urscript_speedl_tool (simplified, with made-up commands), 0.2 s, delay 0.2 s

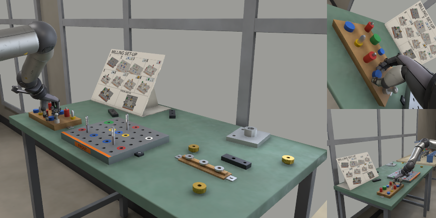R -464 385 1204, 0 100 0, 51 0 86, 20, tips 13 21 105, 20 54 105, 5 55 106, -8 34 56. Base. Camera 421, 0 28 96, 100 0 0

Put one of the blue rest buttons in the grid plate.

speedl(in_tool([0.000, 0.000, 0.000, 0.00, 0.00, 0.00]), a=5)
rq_move(246)
set_thumb([-0.002, 0.009, -0.002])
set_index([-0.002, -0.006, -0.001])
set_middle([-0.002, -0.006, 0.000])
set_ring([0.000, 0.000, 0.000])
set_base([0.000, 0.000, 0.00])
